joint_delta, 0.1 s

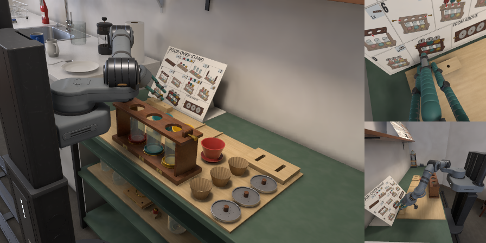R joints 32 -89 73 65 -81 51 74, 657 271 843, 70 -12 -71, 21 -91 35, 36. Torso joints 770. Base. Camera -359 -934 1500, 62 63 -46, 73 -68 5

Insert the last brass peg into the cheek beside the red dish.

R499500500500500501500473 B500500500
